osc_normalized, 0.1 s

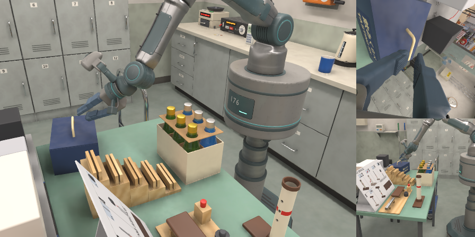R 782 -144 183, 61 -54 -58, 59 -18 79, 16. Base. Camera 1034 752 628, -52 -72 -46, -82 58 3

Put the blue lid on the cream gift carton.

[0.016, -0.018, -0.020, 0.000, 0.001, -0.007, 0.65, 0.000, 0.000, 0.000]
